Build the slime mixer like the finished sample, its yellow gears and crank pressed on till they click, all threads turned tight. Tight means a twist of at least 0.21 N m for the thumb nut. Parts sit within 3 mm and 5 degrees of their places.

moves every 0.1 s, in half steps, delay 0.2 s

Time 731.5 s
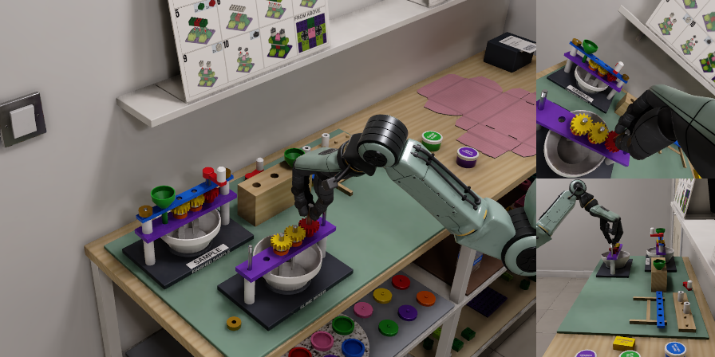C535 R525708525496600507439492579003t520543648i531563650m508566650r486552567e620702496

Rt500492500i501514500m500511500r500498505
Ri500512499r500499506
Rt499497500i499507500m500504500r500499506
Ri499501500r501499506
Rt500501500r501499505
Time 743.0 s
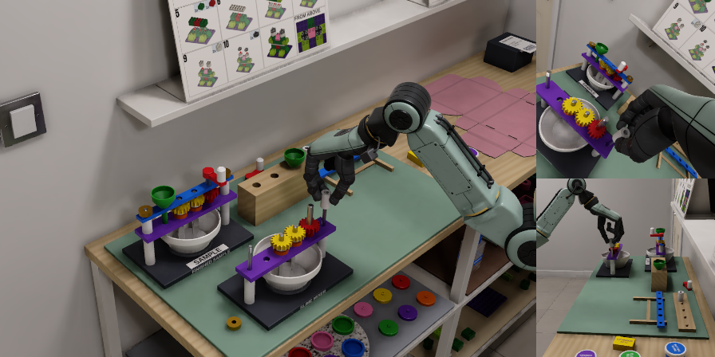C535 R534708533498600499420499559010t520540648i531570650m508568649r487552568e628704500

R500534500
R500520500
R500510500
hold
hold
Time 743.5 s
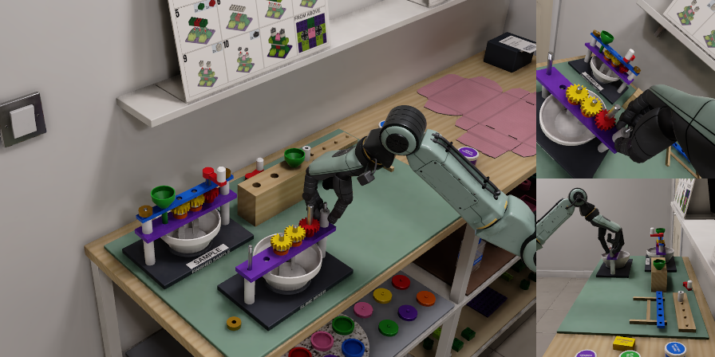C535 R534717533497600499420498559010t520539648i531570650m508567649r487552568e633705499

Rt501504499i499497499m500499499
R500500500499502498500t500499500i500499500m500499500
Ri500501500m500501500
R500502500500500500500t500499500m500501500
Rt500499500i500501500m500502500
Rt500499500i500502500m500502500
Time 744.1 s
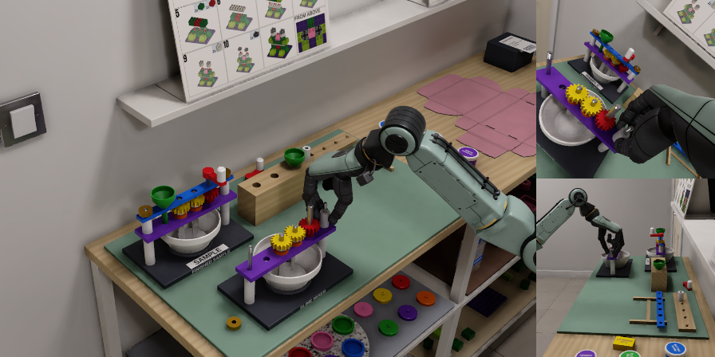C535 R534717533498600499420499560012t520538648i532571650m508568649r487552568e633705499

Rt500495500i500506500m500506500r500500501
Rt500492500i500510500m500513501r500498505
Rt500489500i499512500m500515501r500499506
R500498500t500491500i499510500m500512501r500499506
R500488500t500495500r500499506
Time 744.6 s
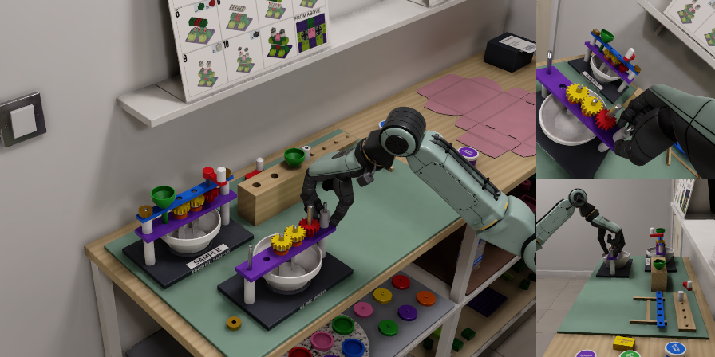C535 R534717533498600499420499560028t520532648i531579650m508578649r487551571e633705499

R500478500t500499500r500498505
R500470500r500498504
R499466503
R503468519
R505474542r500500501
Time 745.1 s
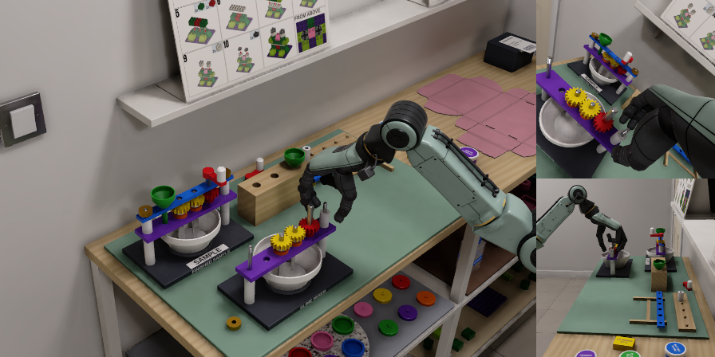C535 R534712533497600499420499560042t520526648i531587650m508587650r487549579e629704500

R510488567
R510500591502500499500
R514506600
R515506602
R514506600
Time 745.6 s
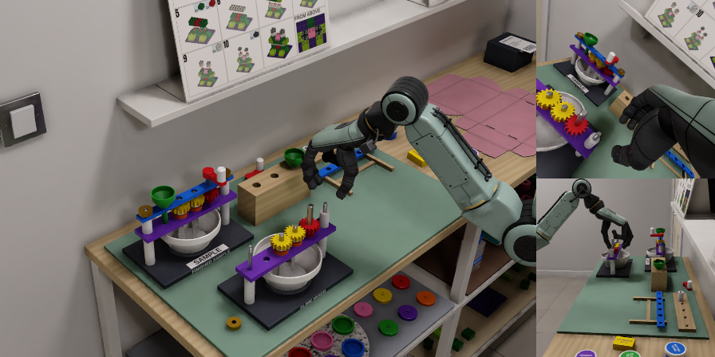C535 R536708550498600499420499560042t520526648i531587650m508587650r487548580e625703506

R512506601
R510508601503502501500
R505512601
R501516599503500501500
R497516599
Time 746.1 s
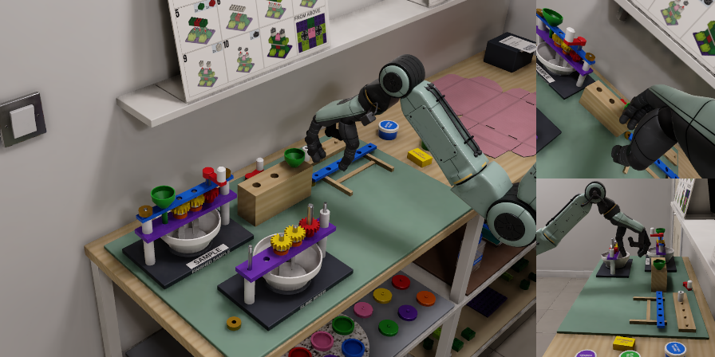C535 R539710578498600499420499560042t520526648i531587650m508587650r487548580e621700518

R491520598
R486524597
R480528596
R478530595
R474534585504502502500
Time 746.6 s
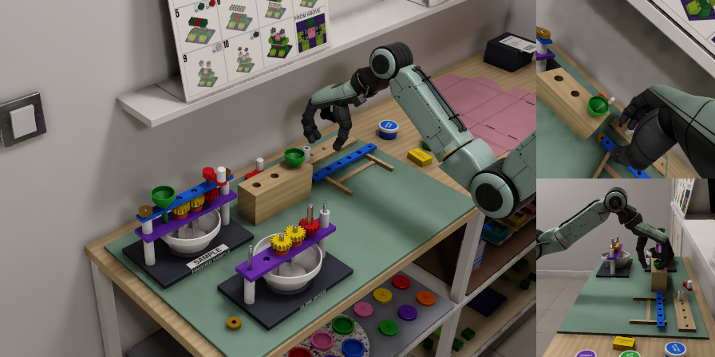C535 R537716605498600500420499560042t520526648i531587650m508587650r487548580e615693533

R473538572
R478538547
R482534524503500501500
R488520508
hold
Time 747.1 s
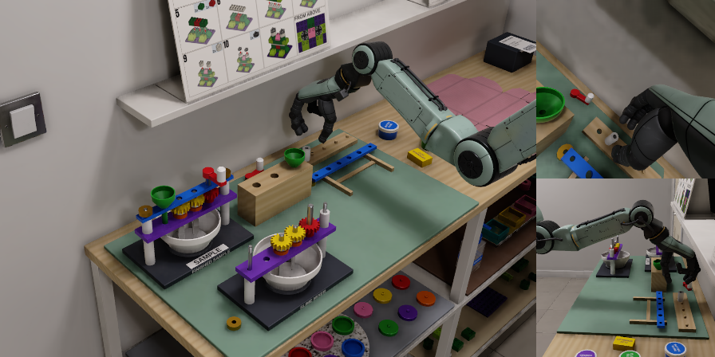C535 R531726624498600500420498560042t520526648i531587650m508587650r487548580e610686543

hold
hold
R499514498t500501500i500499500m500498500
R496528498t500504500i500496500m500495500
R496536498
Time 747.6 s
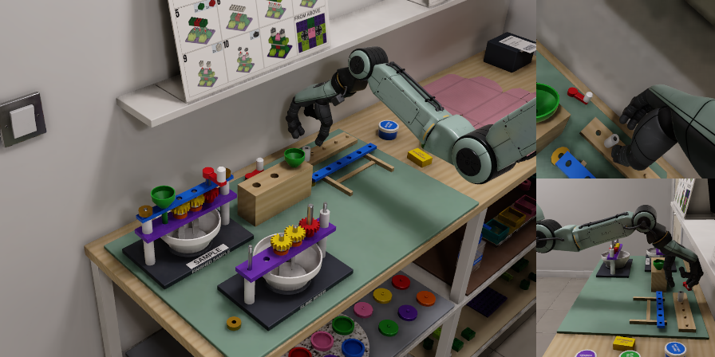C535 R530727625498600501420497560042t520526648i531587650m508587650r487548580e610686542

R500534500t500504500i500496500m500495500
R500530500t500503500i500496500m500495500
R500524500t499503500i500496500m500495500
R500514500t499503500i500496500m500495500
Rt500503500i500496500m500495500
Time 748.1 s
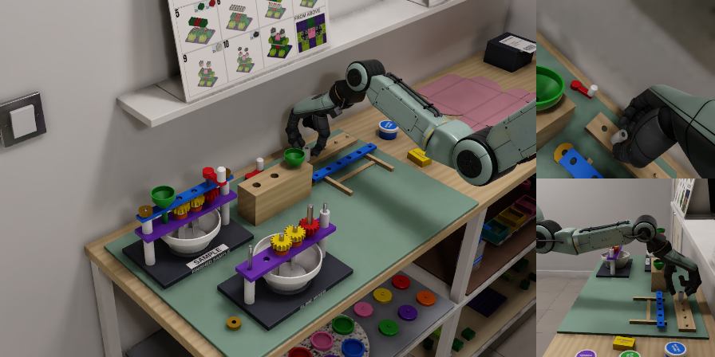C535 R530736625498600501420497560030t520531648i530581650m508579650r487548580e610687542

Rt500503500i500496500m500495500
Rt500503500i500496500m500495500
Rt500504500i500496500m501495500
Rt500504500i500496500m501495500
Rt500504500i500496500m500495500
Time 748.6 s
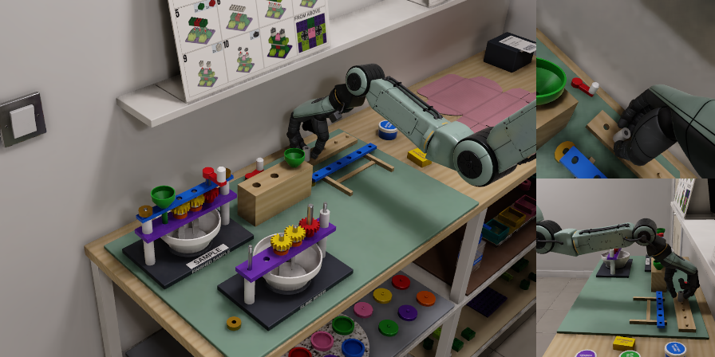C535 R530737625498600501420497560019t519535648i530575650m508571650r487548580e611687542

Rt500504500i500495500m500494500
Rt500499500i500495500m500499499
Rt500503499i500499499m500498498
Rt501509498i499499499m499497498r500500498
Rt501514496i499498498m499495498r500500496
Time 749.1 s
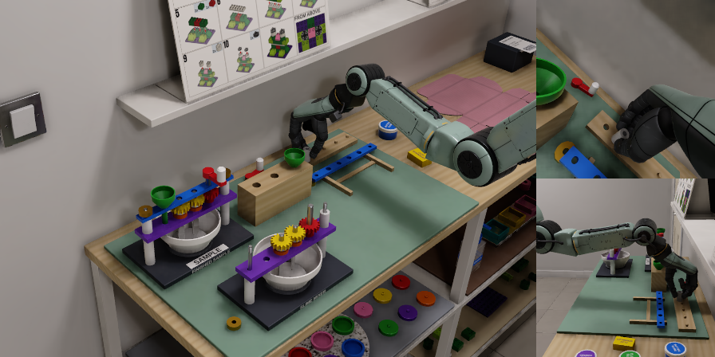C535 R530737625498600501420497560013t520536649i531569650m509566650r487548580e611687542

Rt501510498i499497499m500496499
Rt500508498i500495499m500495498r500500496
Rr500500497
Rr500500497
Rr500501497
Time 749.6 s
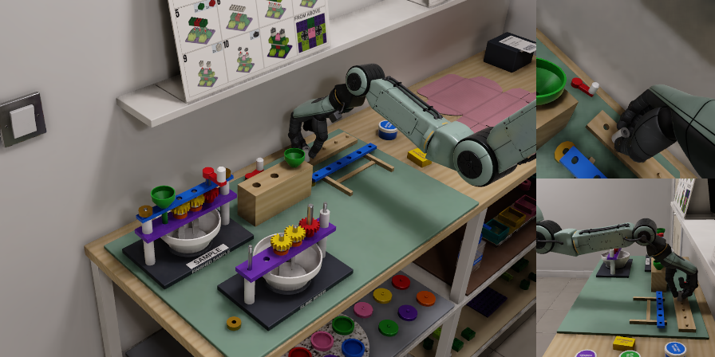C535 R530737625498600501420497560010t520539648i531571650m508566650r487548575e611687542

hold
Rr500501497
R500498500
R500486500r500501497
R501472497
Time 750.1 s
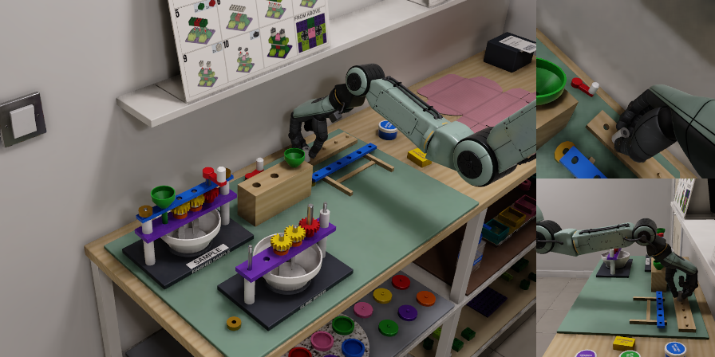C535 R530737625498600501420497560010t520539648i531570650m508566650r487550571e611687542

R505456492
R510444482r500501499
R511432462502498499500
R513426442t499510497i498495498
R508434424t500511497m499494498
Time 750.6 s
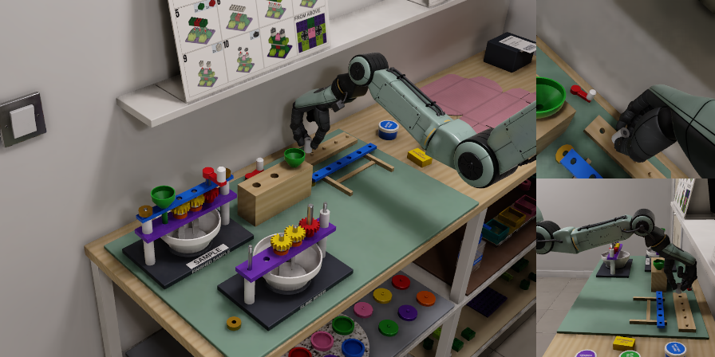C535 R531726622497600502420497560010t520539648i531570650m508566650r487551568e612688539

R501448409t500512497i499494498
R497462402i499494498m500494497
R493468400497500499500
R489472398
R485474398
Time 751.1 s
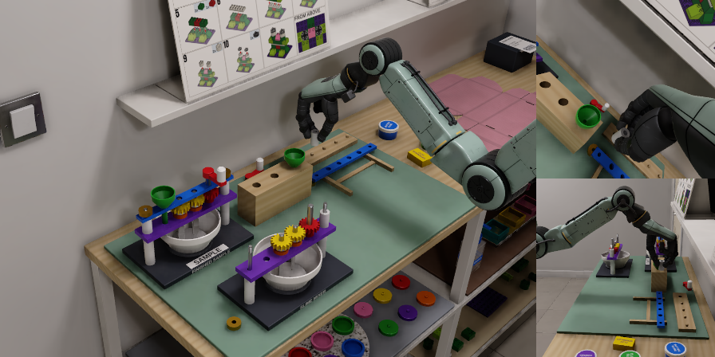C535 R532711599497600503420496560009t520540649i531570650m508566650r487551568e614695527

R480476399
R476478399
R469482399
R465484401
R462486403
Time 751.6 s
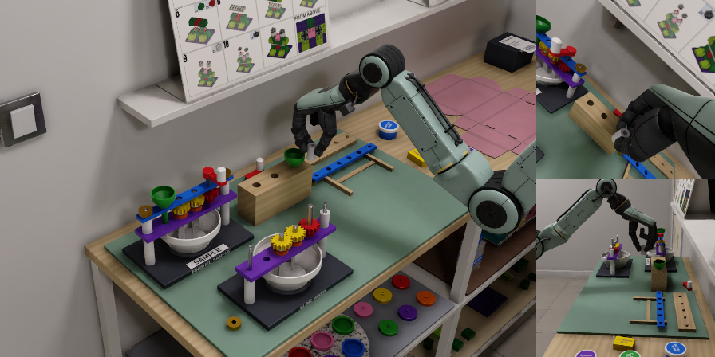C535 R527704572497600503420496560009t520540649i531570650m508566650r487551568e614698516

R459486405
R457486404
R457486404
R459488405
R459488405
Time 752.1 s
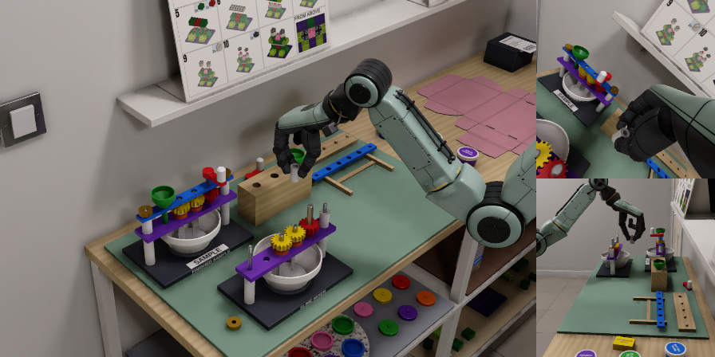C535 R516700545498600502420497560009t520540649i531570650m508566650r487551568e608697507

R459488405
R459488405
R460488404
R459488405
R461490409
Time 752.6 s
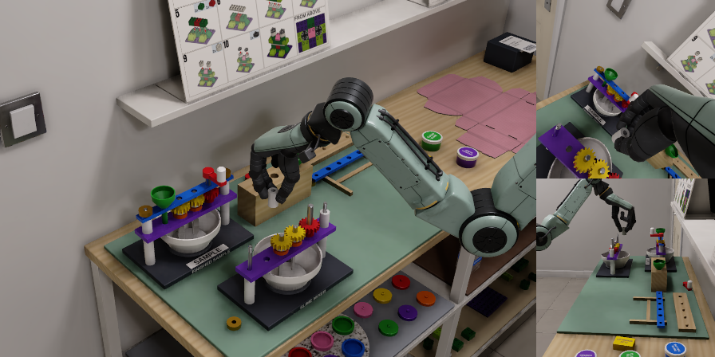C535 R505697519498600502420497560009t520540649i531570650m508566650r487551568e599694497

R464496418t499512496m499495498
R477512446
R490528478
R498522497t499510497i499495498m500495498
R501508502t499507498i499496499m500496499
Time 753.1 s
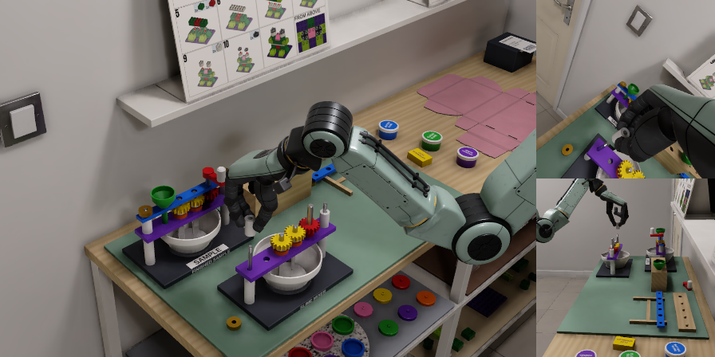C535 R496697499498600502420497560009t520540648i531570650m508566650r487551568e594691490

Rm500496498
Rt499508498
hold
R503504501506500501500
R506508501508500502500
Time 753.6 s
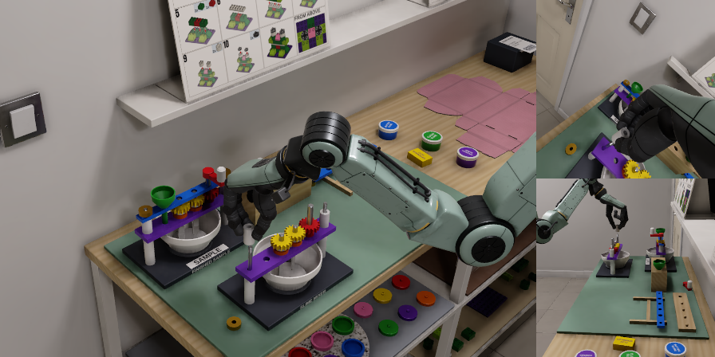C535 R496699498498600502420497560010t519539648i531570650m508566650r487551568e595691490

R506512498508500502500
R503514498
R500516500503500501500
R500516500
R500510500
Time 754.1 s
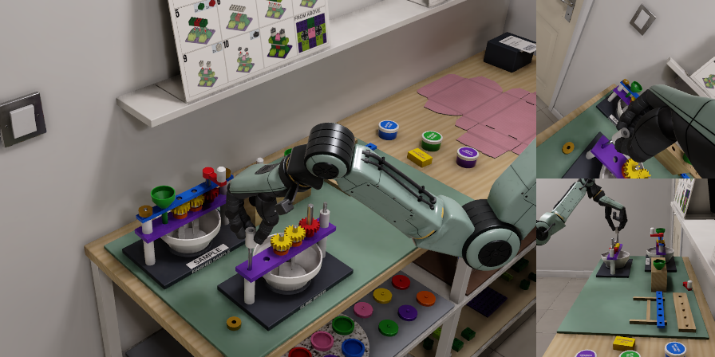C535 R497702499496600507420493560010t519539649i530570650m508566650r487551568e598693489

hold
R500500500
hold
R500504500
R500522500
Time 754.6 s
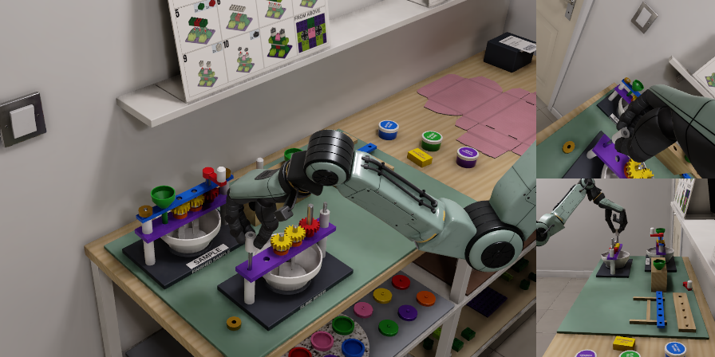C535 R497704499496600508420493559010t519539649i530570650m508566650r487551568e599694489

R501542502
R501548502
R500544500
R500532500
R502522499
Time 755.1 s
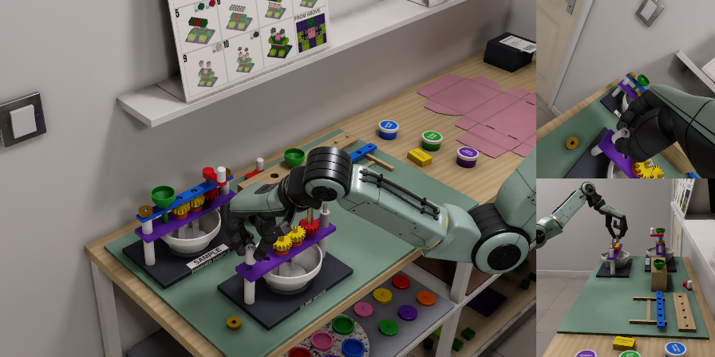C535 R497714499497600508420493560010t519539649i531570650m508566650r487551568e603696489

hold
R500502500
Rt500510497i499495498
hold
Rt500508498i499496499m500496499
Rt500502500i500499500m500499500
Rt500499500i500501500m500501500
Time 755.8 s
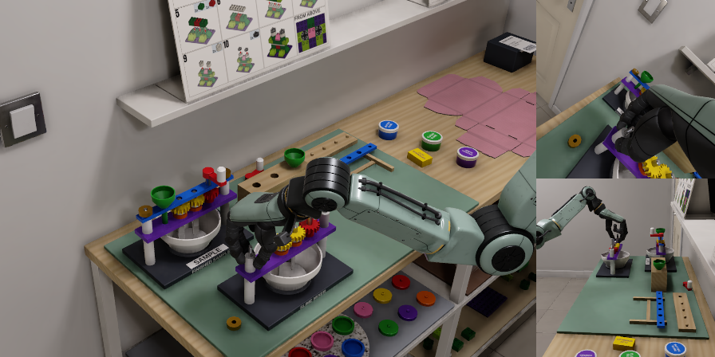C535 R497717499496600508420493559009t519540648i530570650m508566650r487551568e604696489

hold
Rt500499500i500501500
Rt500499500i500501500m500501500
Rt500497500i500503500m500504500
Rt500493500i500508500m500510500r500499503
Rt500491500i500510500m500514499r500498507
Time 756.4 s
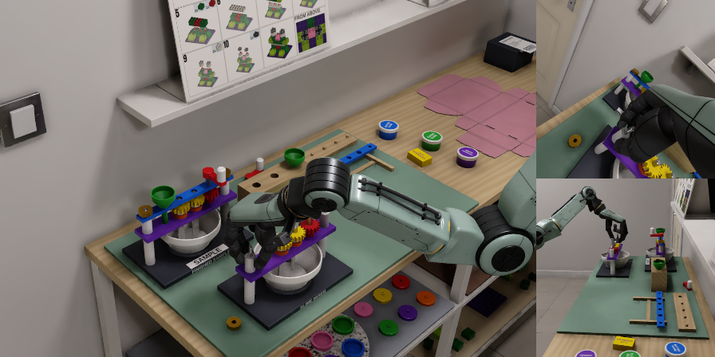C535 R497717499496600508420493559014t519537649i531572650m508568650r487551568e604696489

Rt500490500i500510500m500514500r500497508
R500498500t500491500i500509500m500511500r500498508
R500490500t500495500
R500478500t500498500r500500503
R500470500t500501500
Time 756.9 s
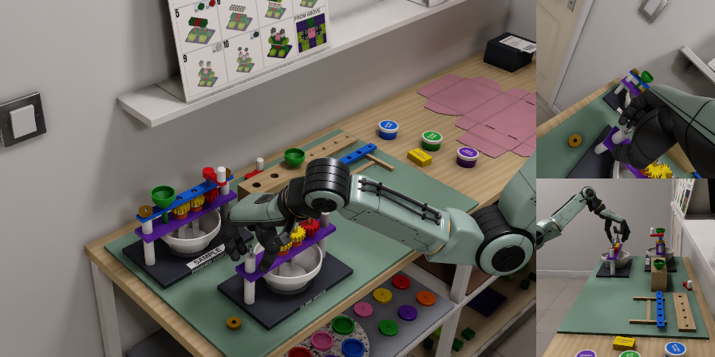C535 R497716499496600508420493559042t519525649i531586650m508586650r487548577e604696489

R502466503r500500501
R509464518
R516466537498502501500
R529476564
R539484587499504498500
